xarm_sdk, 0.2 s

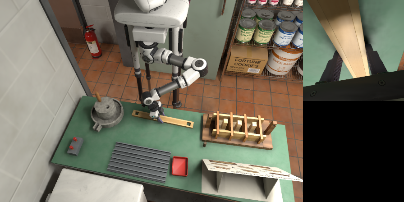R 572 142 15, 2 39 -92, -100 5 0, 43. Base. Camera 1321 320 1321, -55 -17 -82, -22 97 -6
arm.set_servo_cartesian([572.1, 142.2, 15.5, -179.9, 23.0, -93.0])
arm.set_gripper_position(336)
base.move(0.0, 0.0, 0.0)

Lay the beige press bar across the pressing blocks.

arm.set_servo_cartesian([572.6, 142.6, 42.4, -179.9, 23.0, -93.0])
arm.set_gripper_position(260)
base.move(0.0, 0.1, 0.0)
